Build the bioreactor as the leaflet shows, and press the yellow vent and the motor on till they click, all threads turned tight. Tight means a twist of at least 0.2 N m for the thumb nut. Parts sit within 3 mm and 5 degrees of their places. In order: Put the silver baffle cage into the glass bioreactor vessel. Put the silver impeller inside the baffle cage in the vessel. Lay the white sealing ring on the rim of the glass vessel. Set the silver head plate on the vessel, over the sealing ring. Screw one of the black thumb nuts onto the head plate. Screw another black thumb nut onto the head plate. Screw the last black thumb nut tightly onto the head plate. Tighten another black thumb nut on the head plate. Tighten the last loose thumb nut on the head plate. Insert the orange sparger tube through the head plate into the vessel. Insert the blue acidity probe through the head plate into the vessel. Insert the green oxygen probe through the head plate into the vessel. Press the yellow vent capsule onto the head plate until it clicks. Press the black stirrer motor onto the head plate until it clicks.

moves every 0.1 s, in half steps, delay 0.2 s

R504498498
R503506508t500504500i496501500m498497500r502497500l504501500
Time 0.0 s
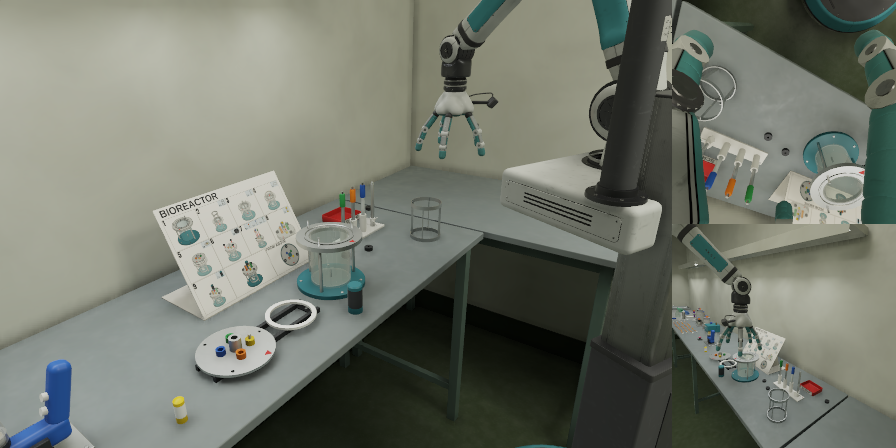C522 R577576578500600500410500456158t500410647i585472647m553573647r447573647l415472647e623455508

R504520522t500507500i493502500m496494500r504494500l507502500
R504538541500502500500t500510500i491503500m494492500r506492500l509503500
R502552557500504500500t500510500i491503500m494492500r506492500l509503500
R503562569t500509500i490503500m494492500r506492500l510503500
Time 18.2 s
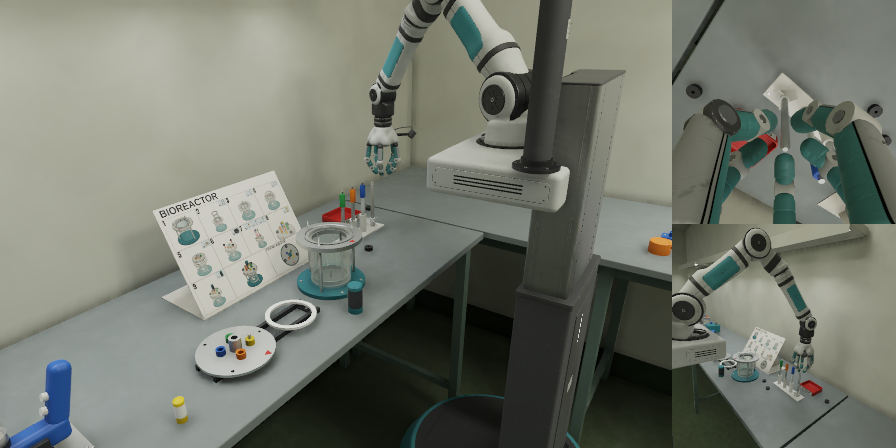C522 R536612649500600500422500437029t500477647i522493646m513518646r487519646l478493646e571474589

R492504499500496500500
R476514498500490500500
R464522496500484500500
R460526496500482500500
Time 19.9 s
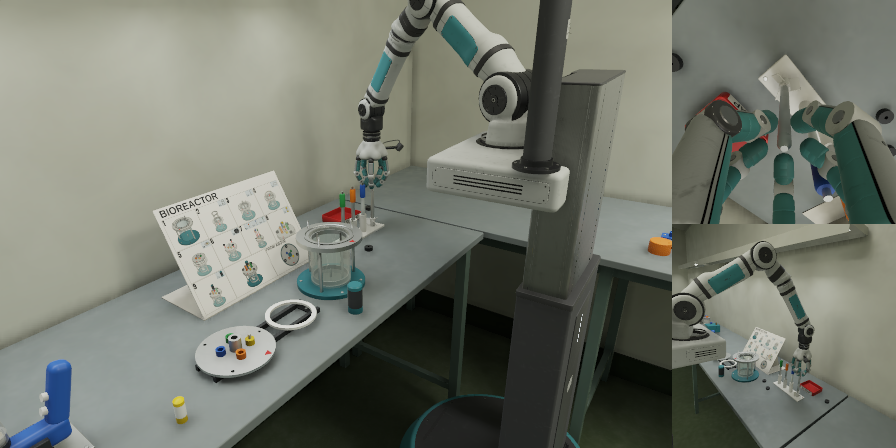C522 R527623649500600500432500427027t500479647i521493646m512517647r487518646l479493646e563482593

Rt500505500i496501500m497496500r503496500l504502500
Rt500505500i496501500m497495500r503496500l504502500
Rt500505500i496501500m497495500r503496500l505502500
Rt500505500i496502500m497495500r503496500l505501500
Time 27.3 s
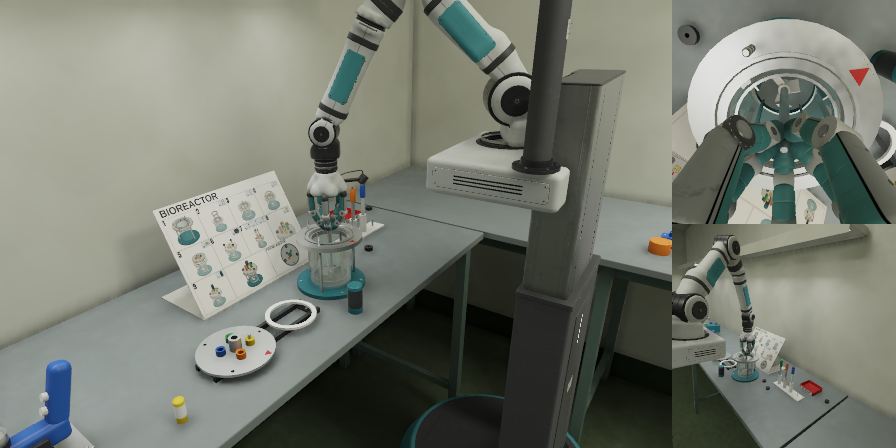C522 R491621552500600499432500427006t500489647i511496647m507509646r493509647l489496647e544471545

R502494498r500501500
R502480496t500499500i501500500m500500499r500501500
R499466490m500500499r500500499l499500499
R491466469t500497499i503499499m502502499r498502499l497499499
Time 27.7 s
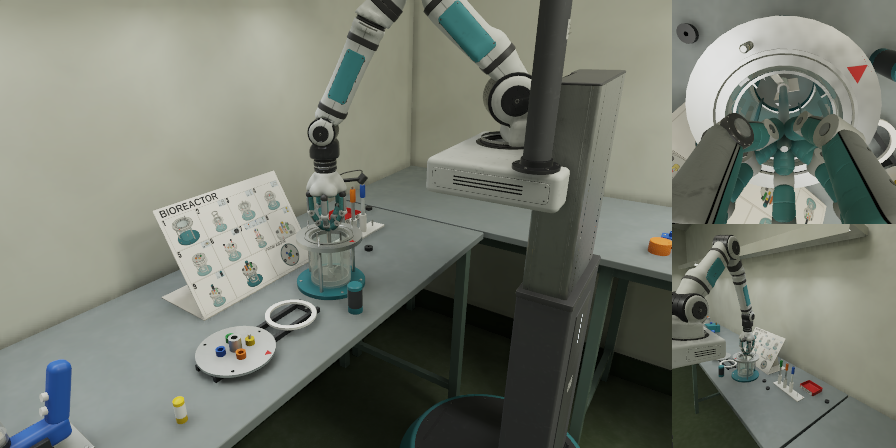C522 R491619552501600499432500427011t500487647i513496647m508511647r492511647l487496647e545470544

R485478448500498502500t500493500i506498500m504505500r496505500l493498500
R480490438t500491500i509497500m506508500r494508500l491497500
R480498436500498500500t500489500i511496500m507509500r493509500l490497500
R482504436500498500500t500489500i511496500m507510500r493510500l489496500
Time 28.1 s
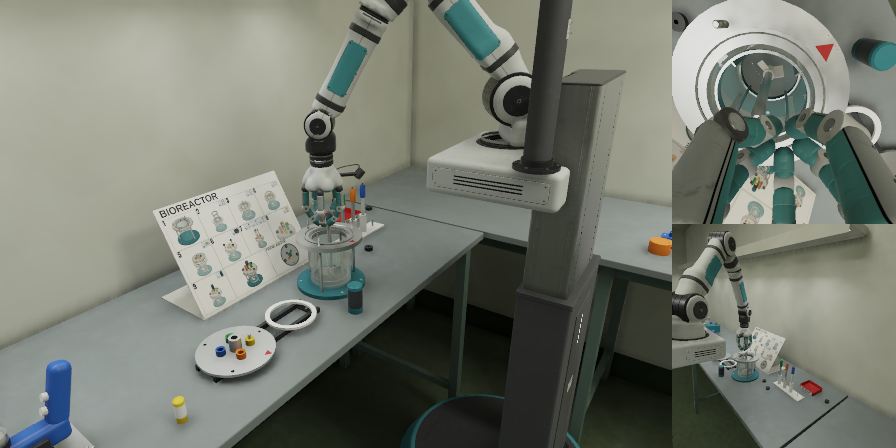C522 R488614544500600500433500426018t500482647i516495647m510513646r490513647l484495646e547468541

R482506438500498500500t500489500i512496500m507510501r493510500l489496500
R482508438500498500500t500489500i512496500m507510501r493510500l488496500
R480510438t500489500i512496500m507510500r493510500l488496500
R480510438498498502500t500489500i511497500m507510500r493510500l488496500
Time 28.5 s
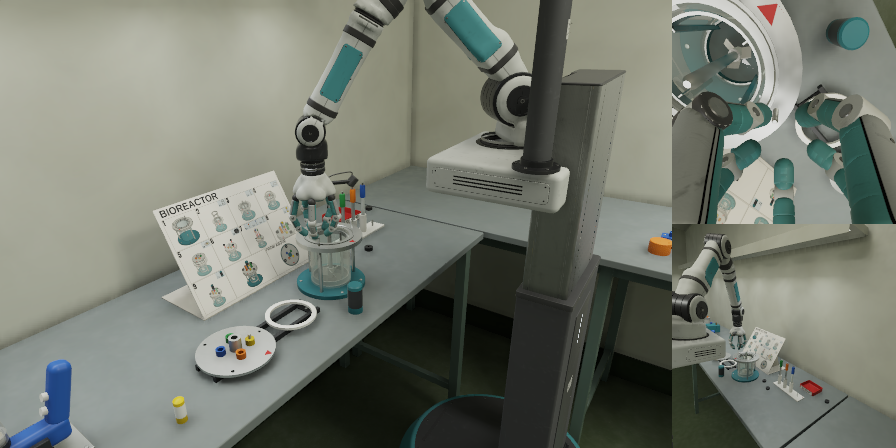C522 R483616528500600500434501425049t500467647i531490646m519526647r481526646l470490646e543471532

R482512438498496502500t500489500i511497500m507510500r493510500l489497500
R482518440t500489500i511497500m507510500r493510500l489497500
R484526444500498500500t500489500i511496500m507510500r493510500l489497500
R488540459t500489500i511496500m507510500r493509500l489496500
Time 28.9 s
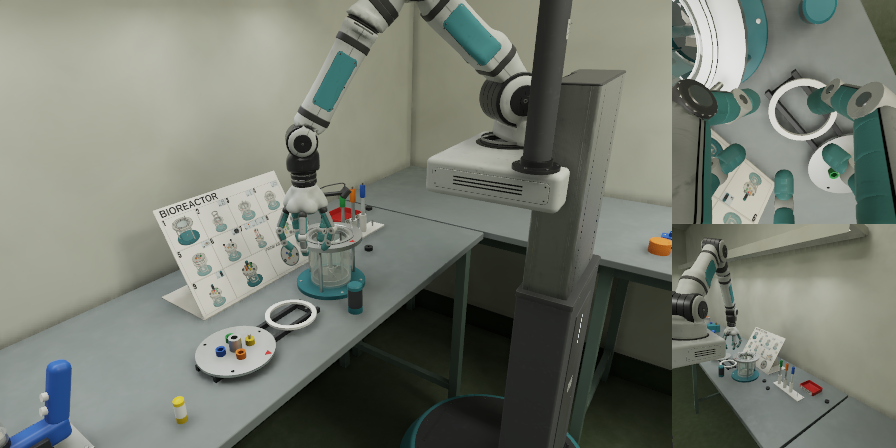C522 R478619516500600500435500424074t500455647i542486647m526536647r474536646l458486646e540474527

R494554475t500489500i512496500m507510500r493509500l488496500
R499562490t500489500i512496500m507509500r493509500l488496500
R502564498t500489500i512496500m507509500r493510500l488496500
R502566500t500489500i511496500m507509500r493510500l489496500
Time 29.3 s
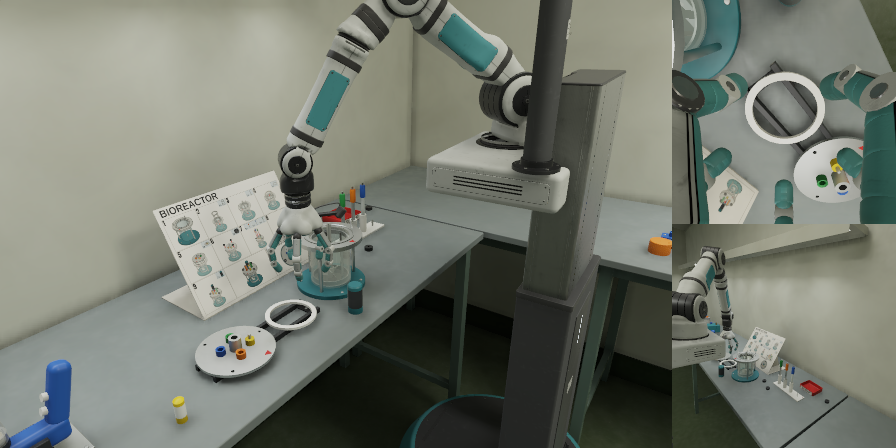C522 R476631508500600500435500424105t500439647i558481647m536549647r465548647l443481647e532484521

R504564500t500489500i511497500m507510500r493510500l489496500
R502556500t500489500i511497500m507510500r493509500l489497500
R502544500i507498500
R504524500l496499500
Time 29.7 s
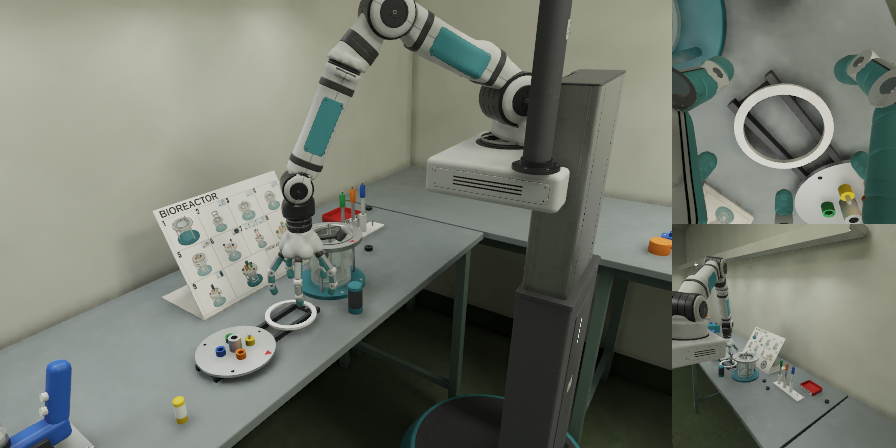C522 R476643508500600500436500424130t500427647i570477647m543559647r457559647l431477647e527491520

hold
hold
Rr500501500
R500500500
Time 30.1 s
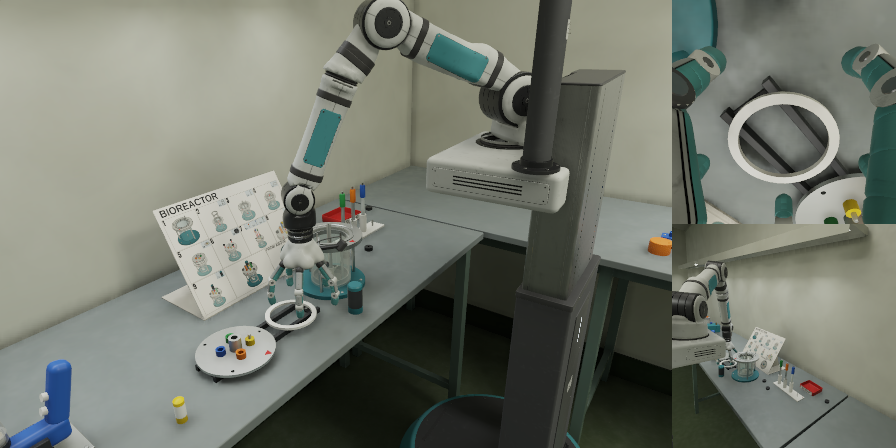C522 R476648508500600500436500424141t500421647i574476647m547564647r454563647l425476647e525496519

R488508499
R476518496500498500500
R469524493
R469528491
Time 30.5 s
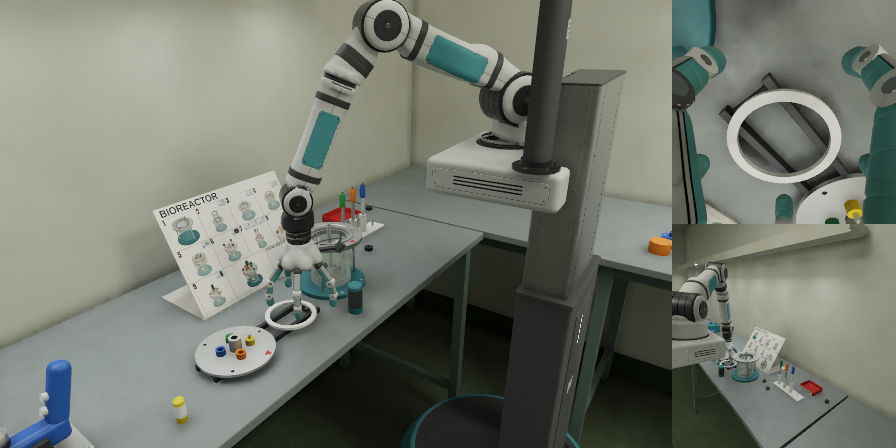C522 R474650508500600500436500423142t500421647i575476647m547564647r454564647l425476647e524497519

R475526493500498502500
R484522496
R492518497
R498516500
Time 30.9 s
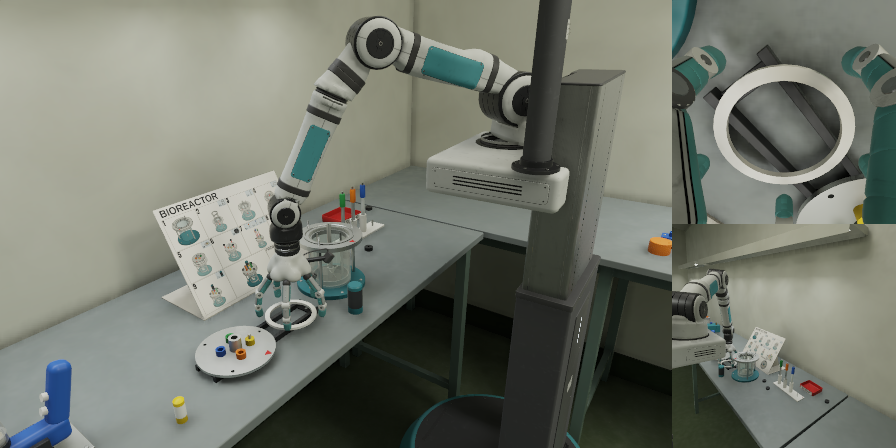C522 R467656506500600500437500422142t500421647i575476647m547564647r454564647l425476647e520505518

R502510500
hold
hold
R502496500
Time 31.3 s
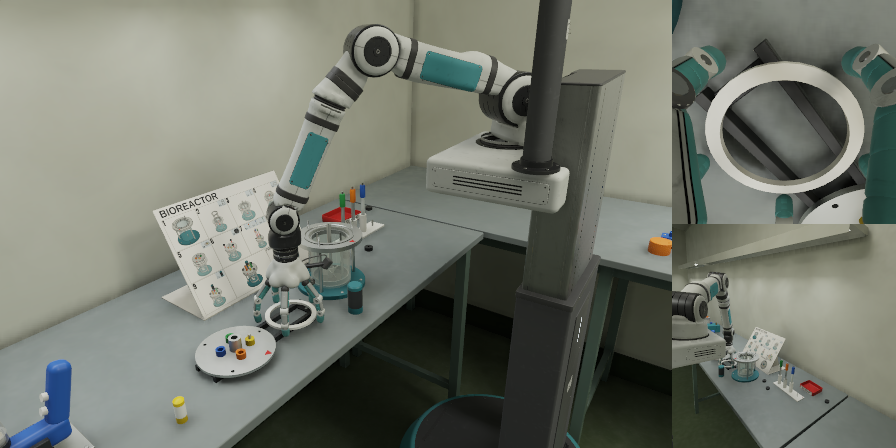C522 R466659506500600500437500422142t500421647i575476647m547564647r454564647l425476647e519509518

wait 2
Rt500503500i498501500m499498500r502498500l503501500
Rt500505500i496501500m498497500r502496500l504501500
Rr502496500l504501500
Rt500503500i496501500m498497500r502496500l504501500
Ri496501500m498497500r503496500l504501500
Rt500502500i496501500m498497500l504501500
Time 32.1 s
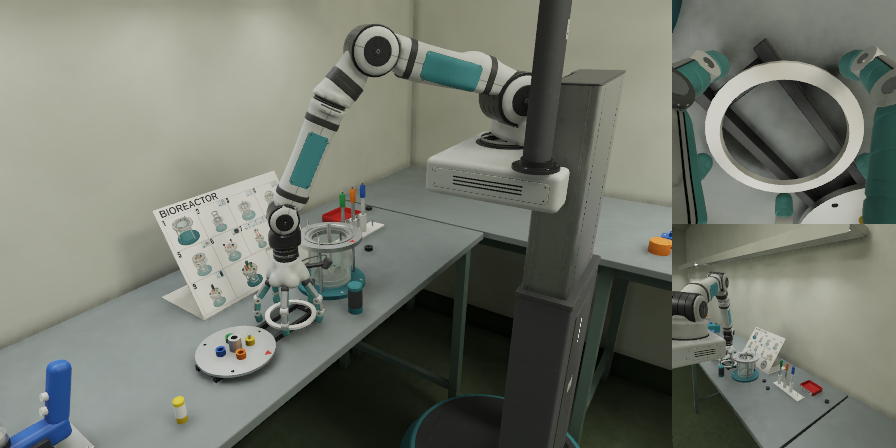C522 R466659506500600500437500422134t500426647i571477647m545561647r456560647l429477647e519509518

Rt500502500i496501500m498497500r503496500l504501500
Rt500503500i496501500m498497500r503496500l504501500
Rt500503500i501500500m498497500r501500500l505502500
Rt500503500i501500500m498497500r500501500l499500500
Rt500499500i498501500m499499500r502498500l502501500
Rt500503500i492503500m496495500r505492500l507502500
Rt500508501i487504501m492490501r508488501l514504501
Rl513504501
R502490500
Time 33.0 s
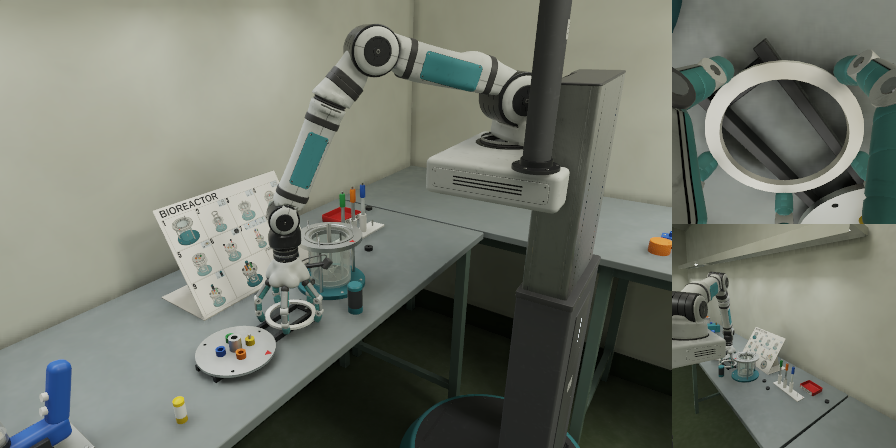C522 R466659506500600500437500422124t500429647i567478647m541556647r459556646l434478646e519509518

R502474500t500507500r507490500
R504452502
R507430507
R509414511
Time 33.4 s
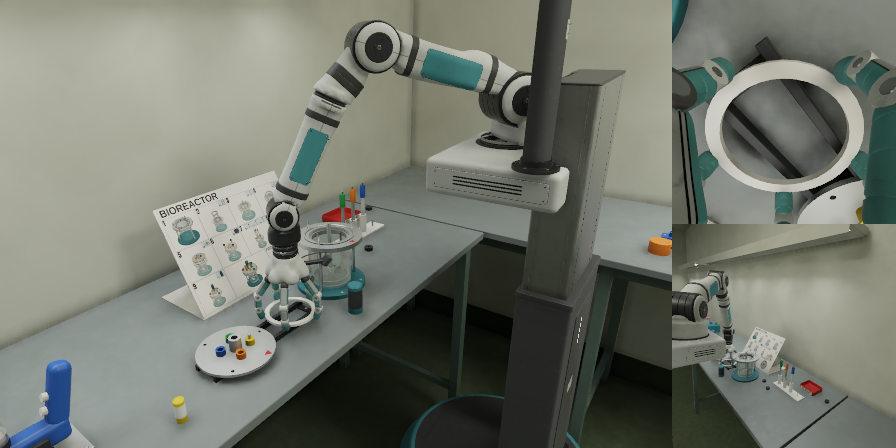C522 R466656506500600500437500422122t500430647i567478647m541556647r460555647l435478647e520507518

R510402517
R512396519502500498500
R514394522
R517400528
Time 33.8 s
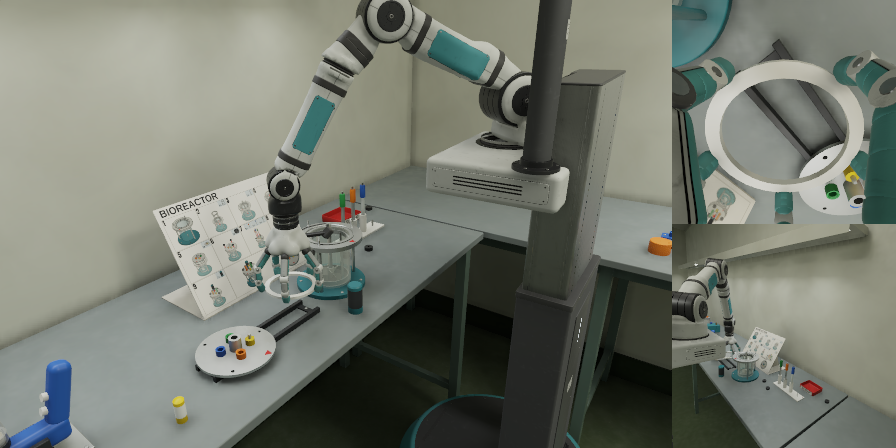C522 R468637509499600500437499422122t500430647i567478647m541556647r460555647l435478647e526493520

R526410545500498500500
R536430564
R544456579
R549478589
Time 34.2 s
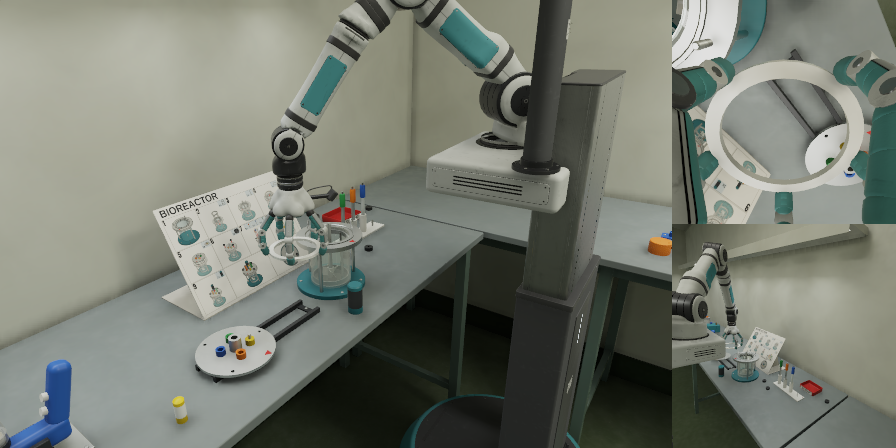C522 R472616517499600500438500422122t500430647i567478647m541556647r460555647l435478647e537478525

R551486594
R551488592
R549490587500498500500
R543500575
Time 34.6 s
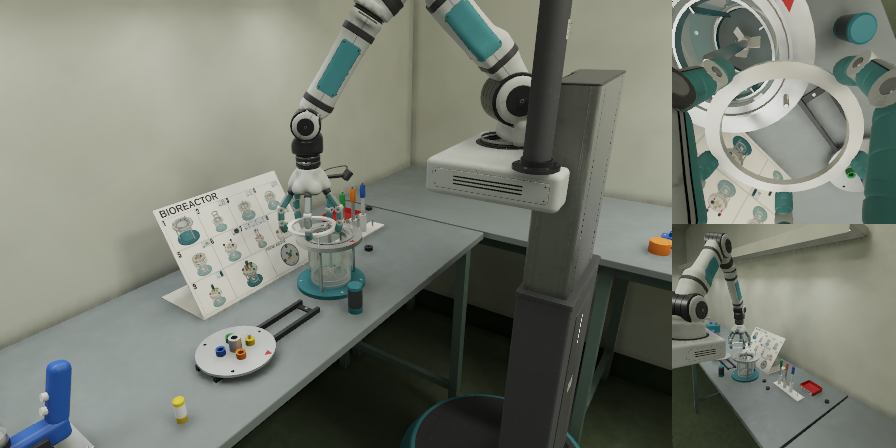C522 R482612536499600500438500422122t500430647i567478647m541556647r460555647l435478647e545469535

R534514558
R522528536502500498500
R510532517
R504524504
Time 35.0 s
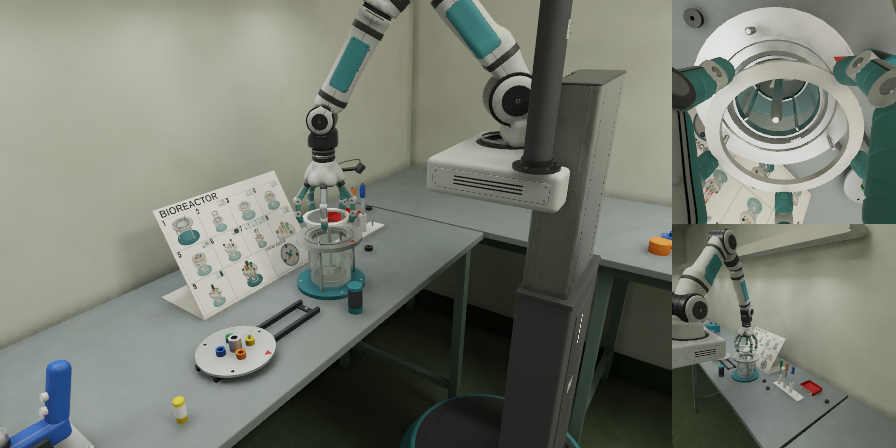C522 R490614551500600500438500421122t500430647i567478647m541556647r460555647l435478647e548468543

R504510500
hold
hold
hold
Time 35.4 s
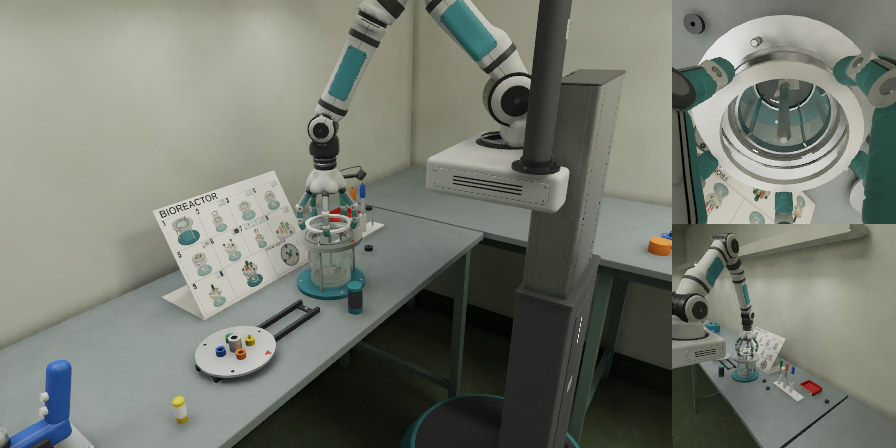C522 R491618552500600500438500421122t500430647i567478647m541556647r460555647l435478647e546470544

R502504502
R502512502
R502516500500500502500
R502514500
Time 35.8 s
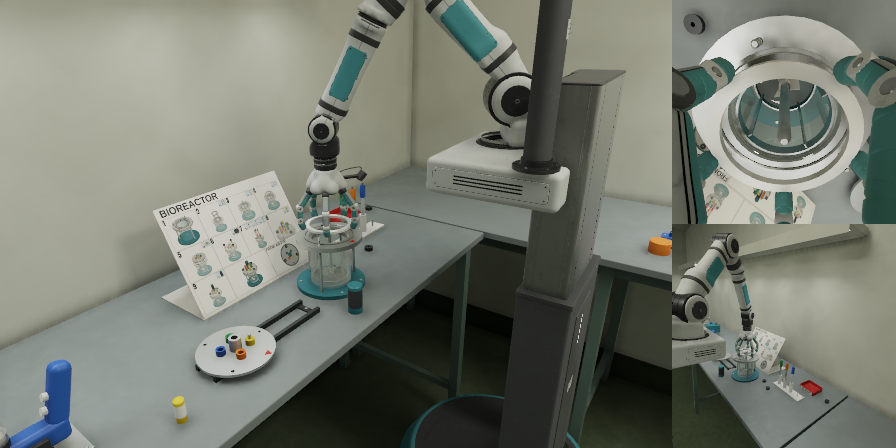C522 R491619552500600501438500421122t500430647i567478647m541556647r460555647l435478647e545470544

R504512500
R504510500i487503500m494491500r506490500
R504510500
R502510500
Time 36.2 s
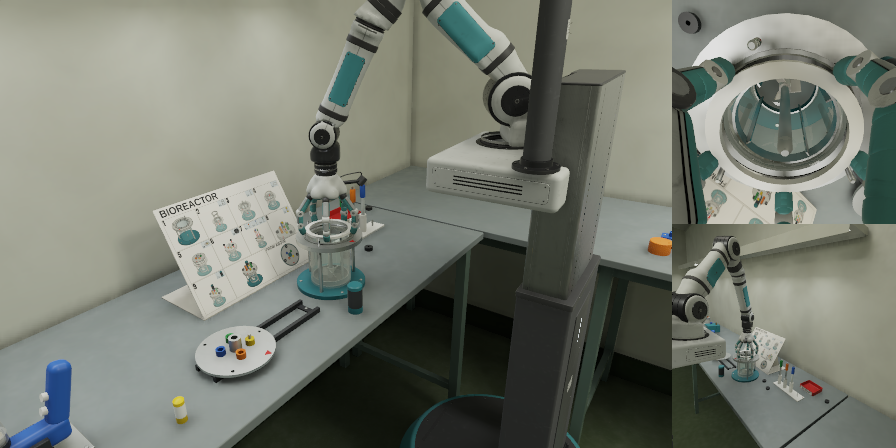C522 R491622552499600500438500421122t500430647i567478647m541556647r460555647l435478647e543472544

hold
hold
hold
Rt500506500i491503500m495494500r504493500l509503500
Rt500502500i497501500m498498500r502498500l503501500
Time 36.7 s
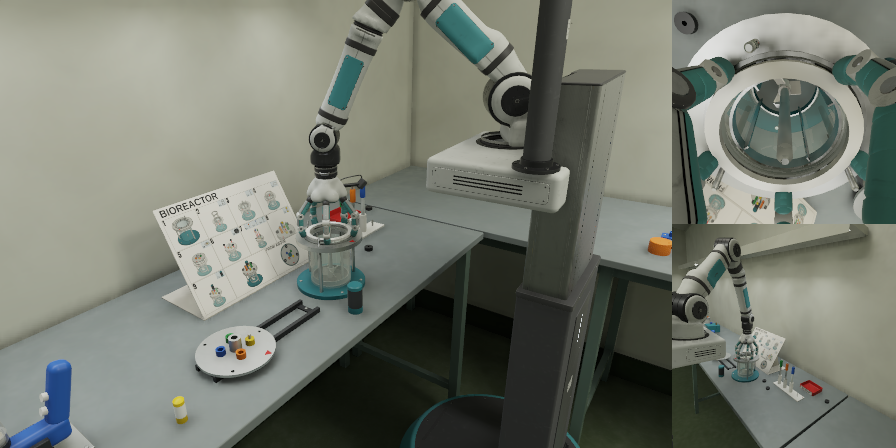C522 R490624552499600500438500421124t500429647i568477646m542556647r459556647l434478647e542473544

Rt500499500i501500500m500501500r500501500l499500500
hold
Rt500499500i501500500m501501500r499500500l499500500
Rt500499500r499500500
Rt500497500i503499500m502502500r498502500l497499500
Rm502503500
Rl498499500
Ri501500500m501501500r499502500
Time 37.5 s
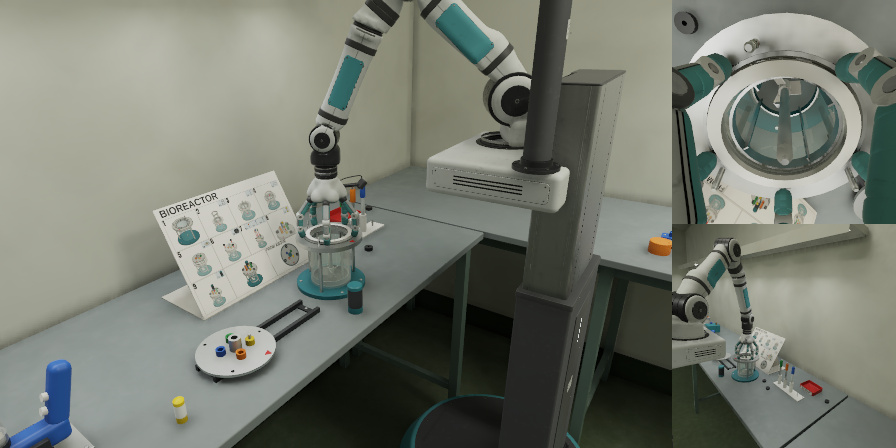C522 R490624552499600500438500421129t500426647i570477646m543558647r458557647l432477647e542473544

R502496500i499500500
R502482500t500501500l499500500
R504466500i500501500m499500500r500501500
R504454500i500501500
R504454500498500498500
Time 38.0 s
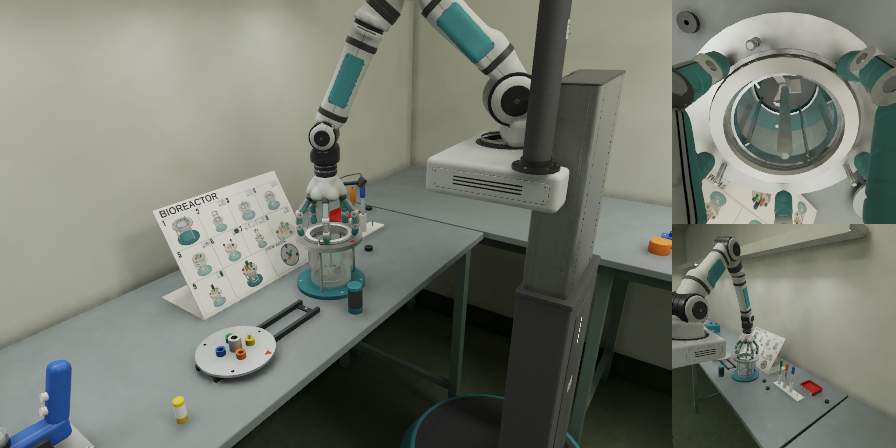C522 R490621552499600500438500421132t500426647i570476646m544559647r457559647l430477647e544471544

R502472500
R502490502500500500500
hold
hold
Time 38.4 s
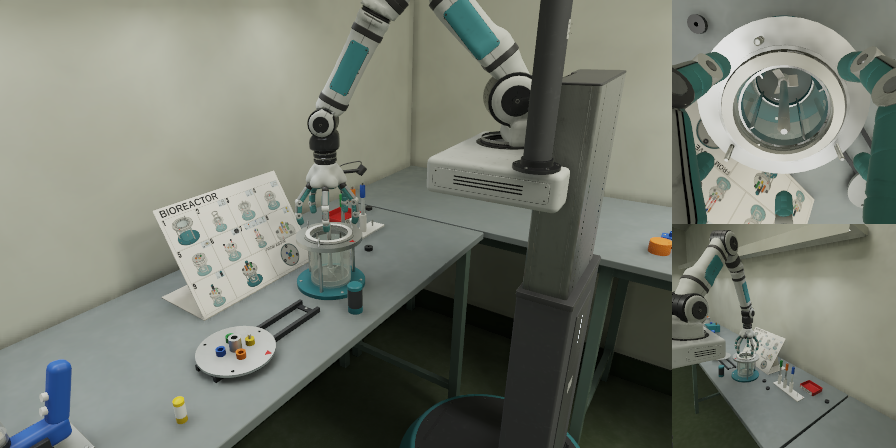C522 R491615552500600500438500421131t500426647i571477646m543559647r457559647l430477647e548468544

R490494479500498500500t500502500i497501500m499499500r501499500l501501500
R476488455500496500500t500505500i494502500m497496500r503496500l504502500
R465484434500494500500t500509500i491503500m495493500r505493500l508503500
R456484417500492500500t500510500i490503500m494491500r506492500l510503500
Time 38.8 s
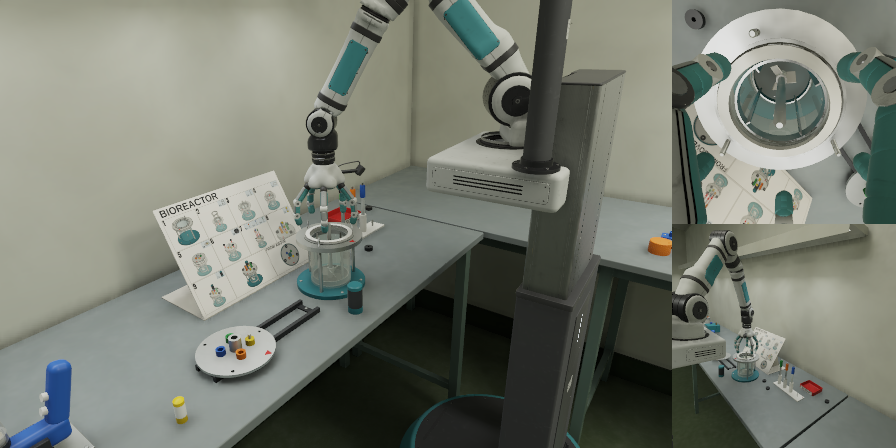C522 R489614549500600500439500421130t500427647i569478646m543559647r457559647l430477647e548468543

R447494406500492500500t500508500i489503500m493491500r507491500l511503500
R444508400498492500500t500506500i489503500m493491500r507491500l511503500
R442522398498490502500t500505500i489504500m493491500r507491500l511504500
R442534400500490502500t500506500i489504500m493490500r507491500l511504500
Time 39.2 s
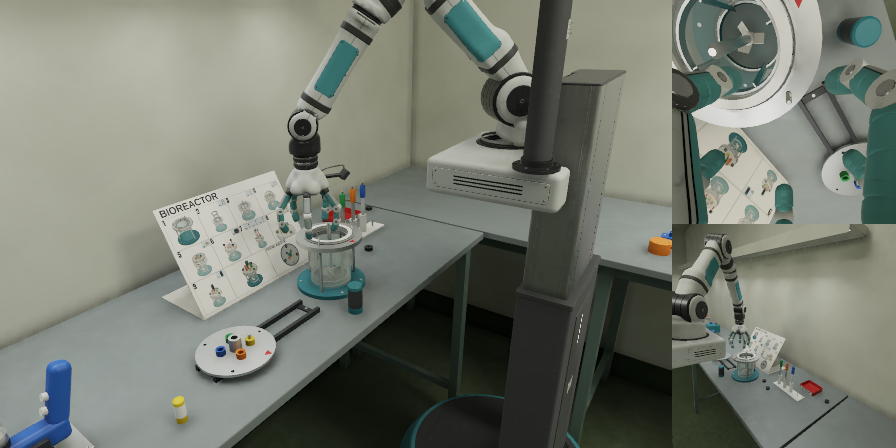C522 R478612531500600501443501418107t500438647i557481646m536549647r464549647l442481647e544470534

R446544402500492500500t500507500i489504500m493490500r507490500l511504500
R447550406498492502500t500508500i489504500m493490500r507490500l511504500
R449554408498492502500t500509500i489503500m493491500r507490500l511504500
R449554408498492502500t500510500i489503500m493491500r507490500l511504500
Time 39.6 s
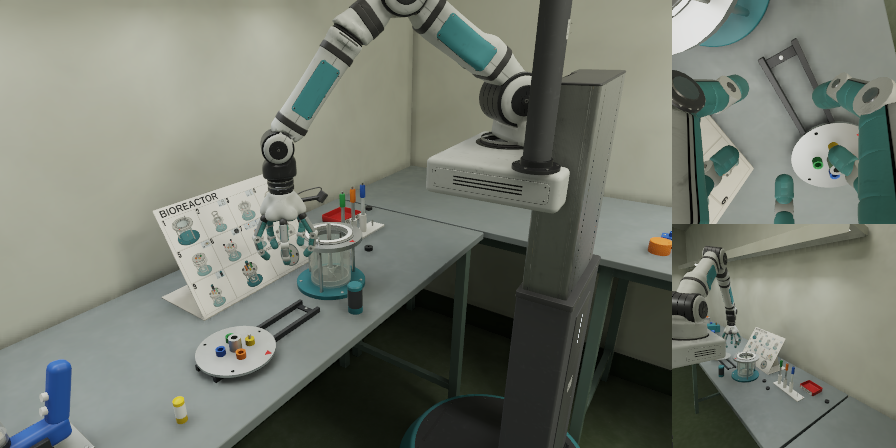C522 R465621509501600501449501414083t500445647i545486646m528538647r472538647l454485647e534481523

R451554411498492502500t500511500i490503500m494491500r506491500l511503500
R454550417500492502500t500511500i496502500m497496500r503495500l506501500
R459542427500494502500t500511500i496502500m498496500r502497500l505501500
R466534438498494502500t500501499m498498499r502498499l503501499
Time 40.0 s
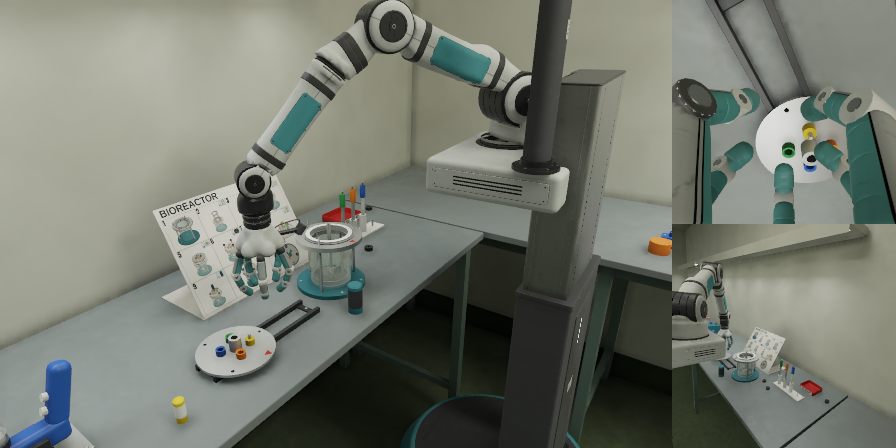C522 R453633489501600500455500411057t500458647i532489646m520527647r480527647l467490647e525498513

R475526453t500503498i492502497m495493497r505493497l508503497
R482520464t500503500i499500500m499499500r501499500l501500500
R490510481500498502500t500503501
Rt500502501l497499501
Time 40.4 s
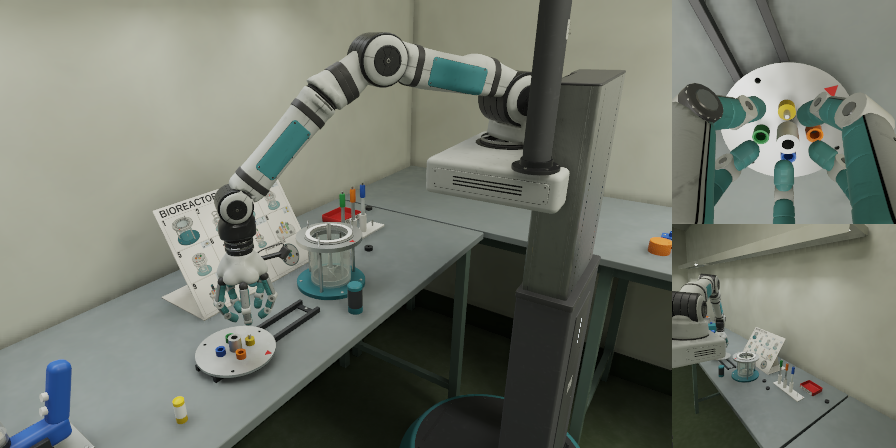C522 R446641477500600500458500409046t500464645i527491645m517523645r483523645l473491645e521513506

Ri499500500m500499500r500499500l501500500
Rt500504499i494502498m496495498r504495498l506502498
R502500500t500503500i499500500m500499500r500499500l501501500
R493510493t500501500i499500500m499499500r501499500l501501500
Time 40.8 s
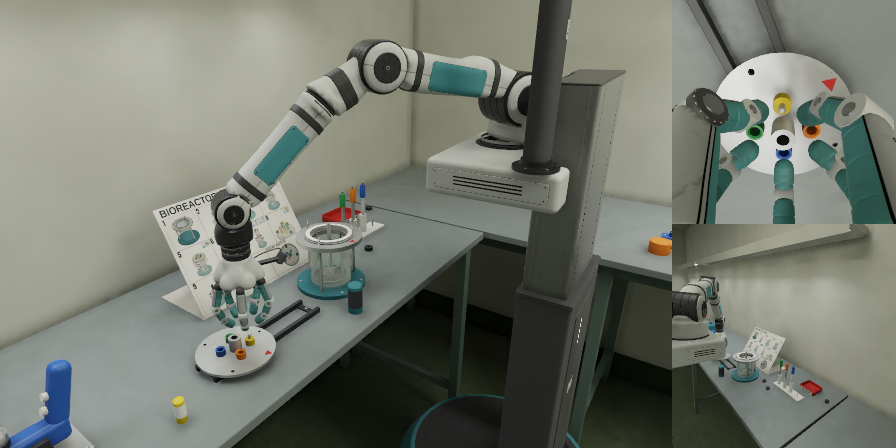C522 R445642475500600500458500409045t500467646i528491646m517524646r483524646l472491646e521516504

R481520488t500504499i496501499m497496499r503496499l505502499
R477526488t500502501i501500501m501502501r499502501l499499501
R479526490t500503499i498501499m499498499r501498499l502501499
R489524493t500499501i503499501m502503501r498503501l496499501
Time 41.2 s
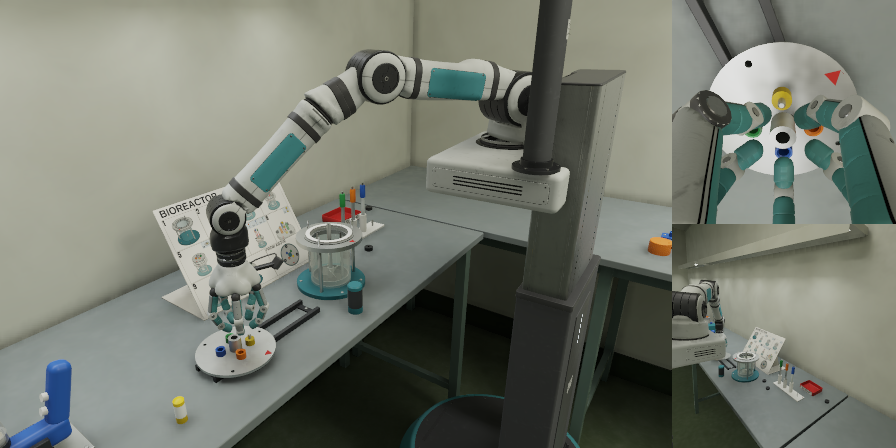C522 R442645473500600500458500409037t500471646i525492645m515520645r485520646l476492646e520521504

R496522496
R500520498l497499501
R500516500
R502508500
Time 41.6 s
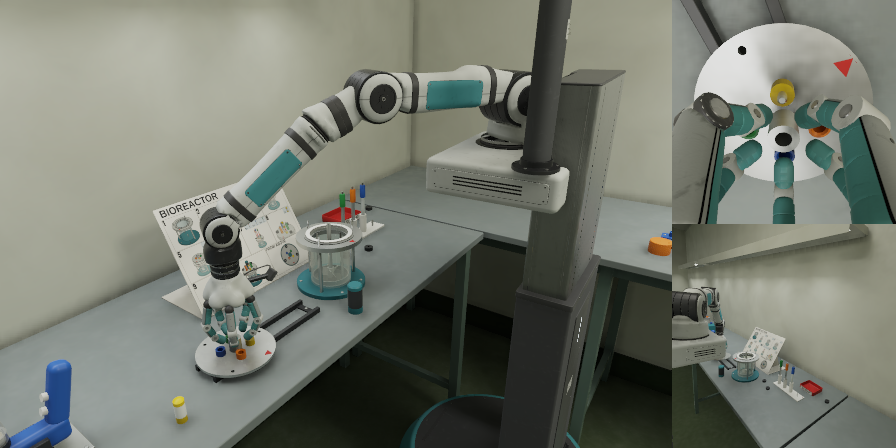C522 R439651472500600500458500409040t500471647i527491646m516522646r484522646l473492646e519530503

hold
hold
hold
hold
Rt500502499i499500500m499499500r501499500l501500500
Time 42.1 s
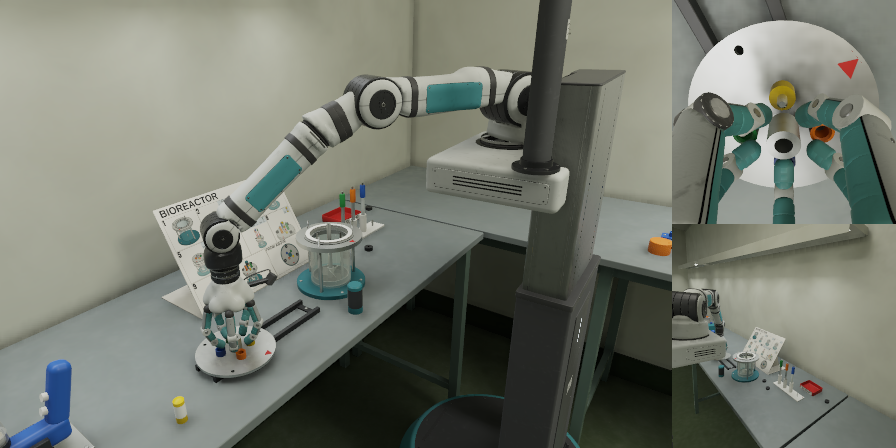C522 R439653472500600500458500409041t500471647i527491646m517523646r483523647l473491647e518533503

Rt500506499i496501500m497497500r503496500l505501500
Rt500505500
Rt500504500i496501500m497496500r503496500l505502500
Rt500504500i496502500m498496500r503496500l505502500
Rt500505500i496502500m498496500r503496500l505502500
Ri496502500m497496500r503496500l505502500
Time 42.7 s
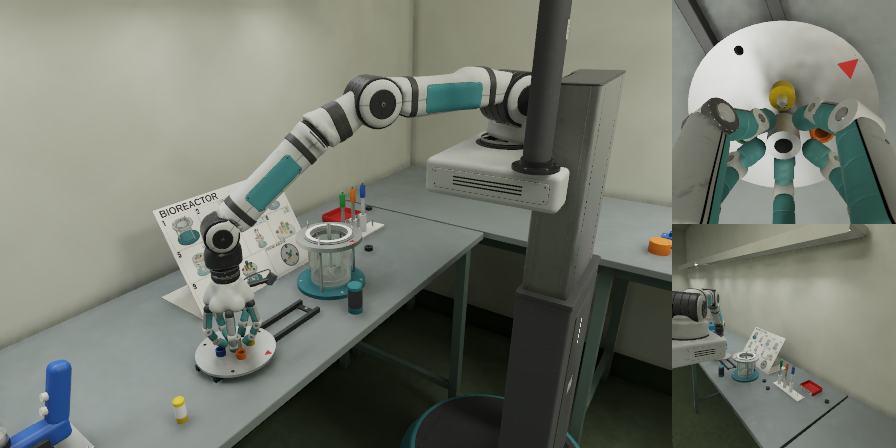C522 R439653472500600500458500409031t500477646i523492646m514519646r486519647l478493647e518533503

Ri496501500m497496500r503496500l501500500
Rt500499500i496501500m499500500r500500499
Rt500504498i496501498m497496497r503495497l506502497
Rt500510495i488504493m492489493r509488492l515505492
Rt500513494i485505491m490486491r511485491l519506490
R504494502i486505492
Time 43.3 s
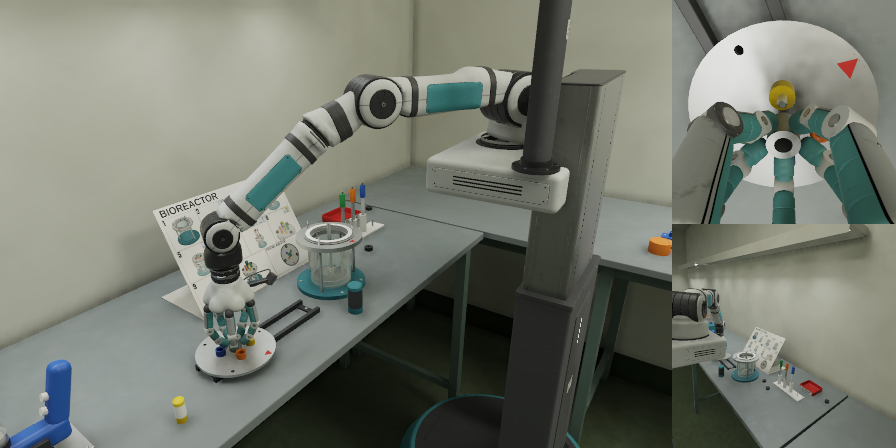C522 R439653472500600500458500409025t500479647i519494647m512516647r488516647l480494647e518533503

R504480502m491487492l517505491
R507462507498502500500t500512494i485505491m491486491r510485490l518505490
R516440522498504500500t500513493i483506490m489484489r511483488l520506488
R526424541500506502500t500515491i481507488m488483487r513482486l522506486
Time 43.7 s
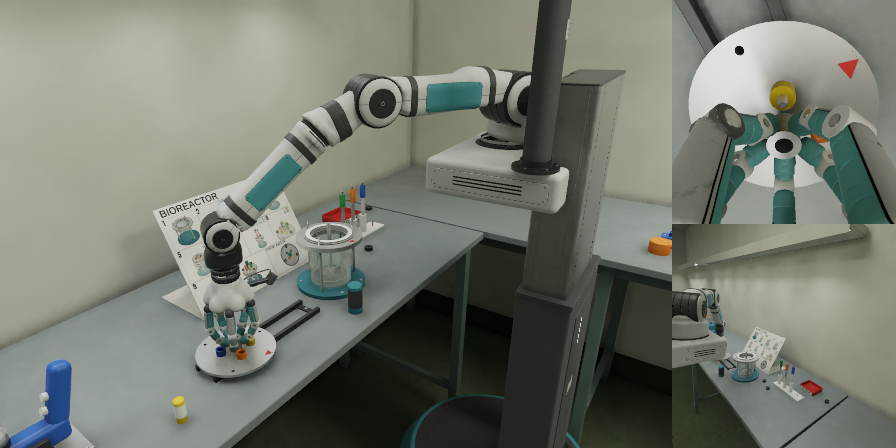C522 R439652472500600500458500409022t500481646i518494646m511516646r489515647l482495647e518532503

R536420556500508502500t500516491i480507487m487482487r513481486l523506486
R542424563500510500500
R544432565500510498500
R544438565500510498500
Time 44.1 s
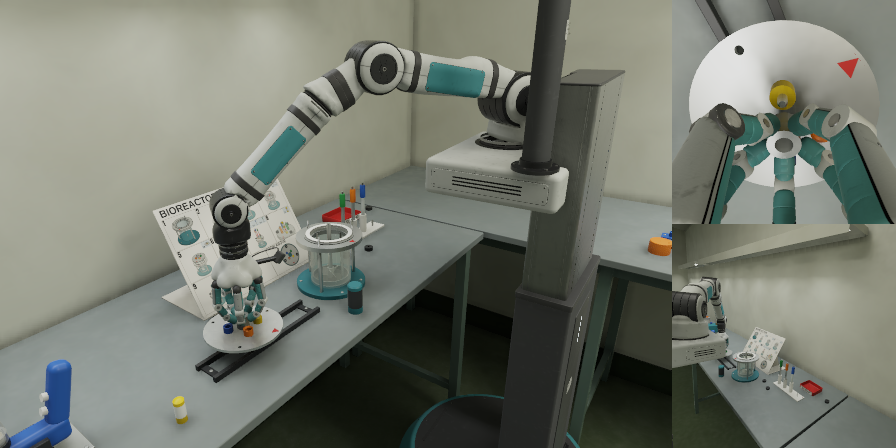C522 R444640480499600499454499411021t500481646i518494646m511515646r490515646l482495647e520513507

R542436563500510500500
R544436565502510500500
R544436565502510498500
R544436565500510498500
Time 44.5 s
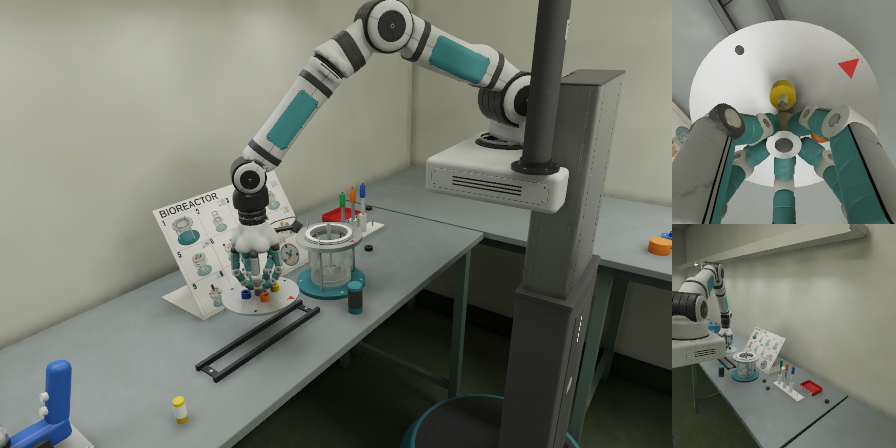C522 R454627495499600499447499415021t500481646i518494646m511515646r489515647l482495647e528492517

R544436565500510500500
R546438565500510500500
R545444567500510500500
R547450569500512498500
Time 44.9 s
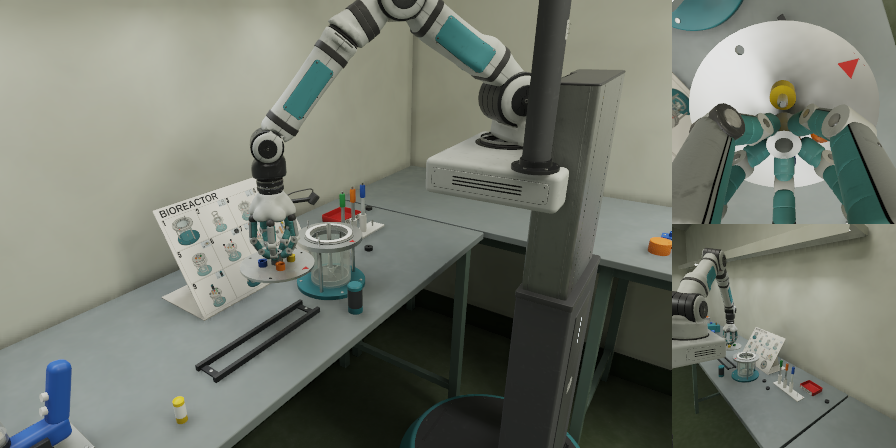C522 R462616508499600499441499419021t500481646i518494646m511515646r489515647l482495647e534481523

R549464573502512498500
R551474576502512500500
R552480578500512500500
R554482578500512498500
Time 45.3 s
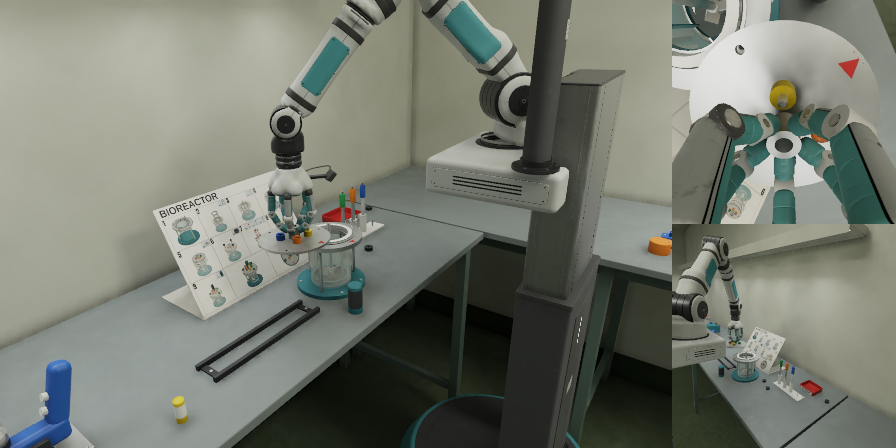C522 R472608523500600499435499424021t500481646i518494646m511515646r489515647l482495647e543471530

R554482578500512500500
R553482576500512500500
R547490569502510500500
R538500556502508498500
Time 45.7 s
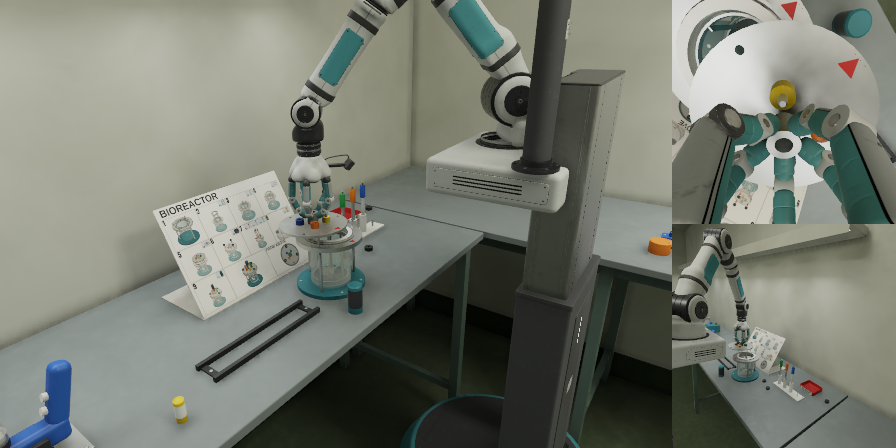C522 R483605540500600499428499431021t500481646i518494646m511515646r489515647l482495647e550465538

R525512533500506498500
R511520513
R506514503i481508487m489481487r512481486l523505486
hold
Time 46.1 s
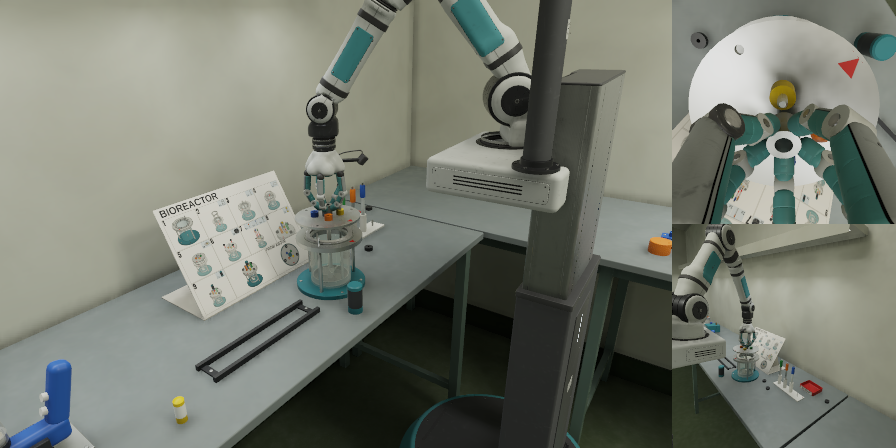C522 R491607552500600499424499435021t500481646i518494646m511515646r489515647l482495647e553464543

R504490500
hold
hold
R502496500502498500500
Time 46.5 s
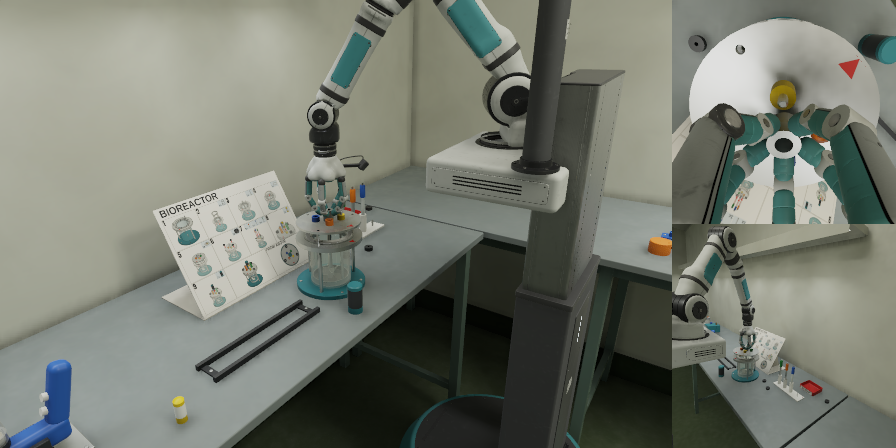C522 R491610552500600499424500436021t500481646i518494646m511515646r489515646l482494647e551465543

R502500498504498500500
R502502498
R502502500
R502500502
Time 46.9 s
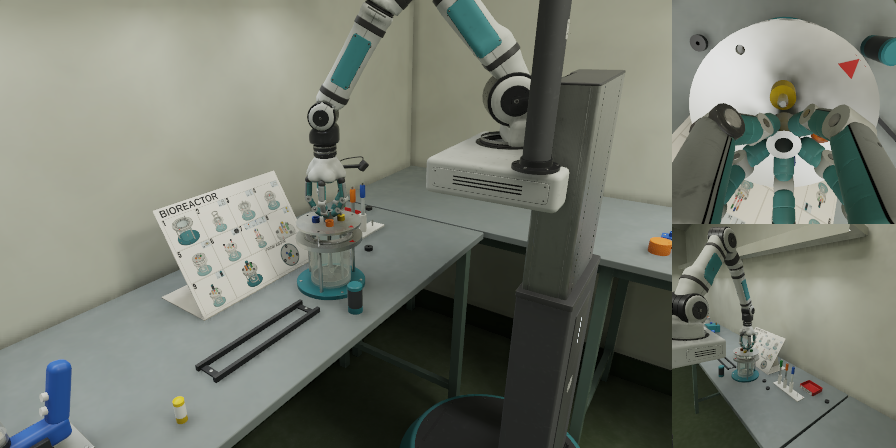C522 R491611552500600501424500435021t500481646i518494646m511515646r489515646l482494647e551466543

R504500500
R504502500
R504502500
R502502500
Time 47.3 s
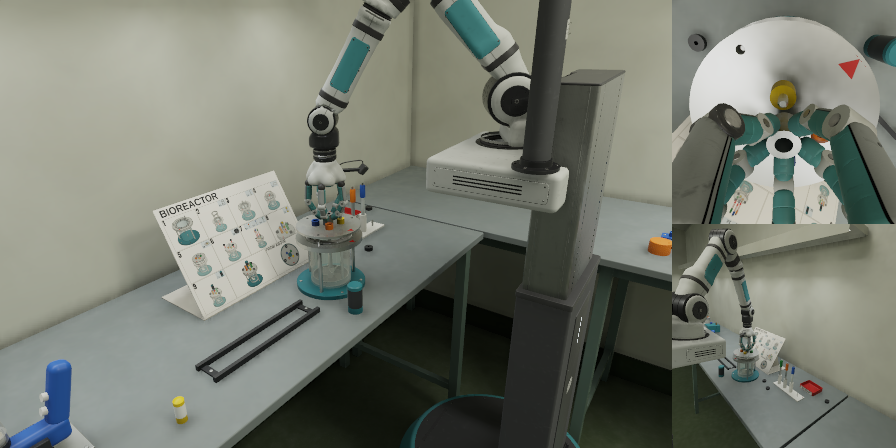C522 R491613552500600501424501435021t500481646i518494646m511515646r489515646l482494647e549467543

R502500500
R504500500
R504502500
R504502500
